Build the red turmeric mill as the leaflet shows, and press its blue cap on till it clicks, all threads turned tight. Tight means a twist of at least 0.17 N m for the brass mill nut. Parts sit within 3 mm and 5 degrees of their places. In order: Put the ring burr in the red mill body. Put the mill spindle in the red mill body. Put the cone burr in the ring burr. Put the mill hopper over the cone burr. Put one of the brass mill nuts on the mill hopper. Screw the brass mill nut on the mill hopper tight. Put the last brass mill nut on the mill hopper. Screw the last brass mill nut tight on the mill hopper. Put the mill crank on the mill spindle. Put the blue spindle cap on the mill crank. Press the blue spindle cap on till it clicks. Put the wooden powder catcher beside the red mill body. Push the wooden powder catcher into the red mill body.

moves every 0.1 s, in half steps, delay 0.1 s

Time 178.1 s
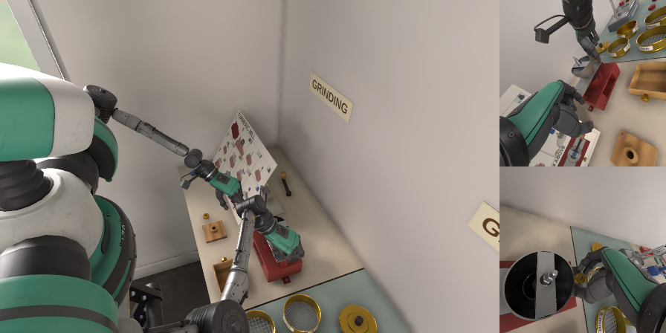C539 R524697382499600500598501478031t515524624i523570625m506570625r490541565l478540559e484641303 L482692426516599494408517535025t515481625i515426625m506457574r490460566l479461559e384603451

R500500498502416502500
R500500498502416502500
R500500498502414500500
R498500500502414500500
R500500500502420500500
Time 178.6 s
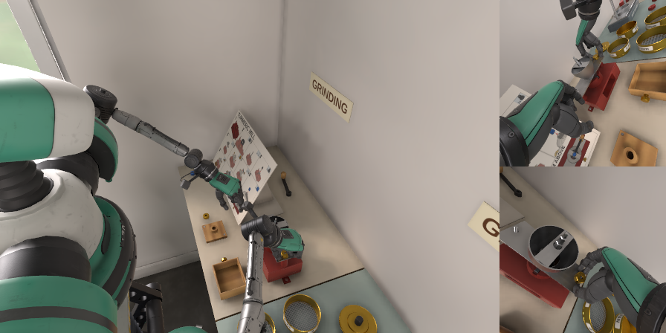C539 R524697382499600500588501548031t515524624i523570625m506570625r490540566l479540559e492639285 L483691426516599494408517535025t515481625i515426625m506457574r490460566l479461559e384603451

R502498500502448500500
hold
hold
R500500500500500502500
hold
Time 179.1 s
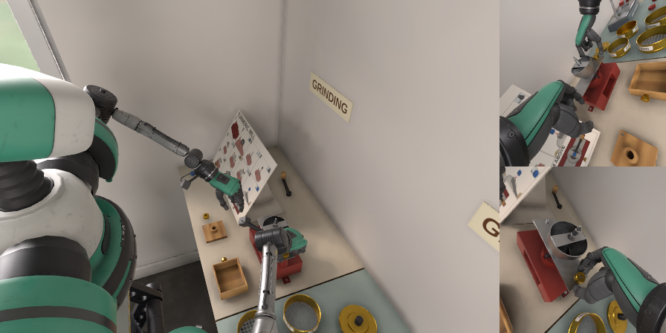C539 R524696382500600500564500577031t515524624i523570625m506570625r490540566l479540559e495636279 L483691426516599494408517535025t515481625i515426625m506457574r490460566l479461559e384603451

hold
hold
hold
Rt500504500i500496500m500495500
hold
Rt500504500i500496500m500495500
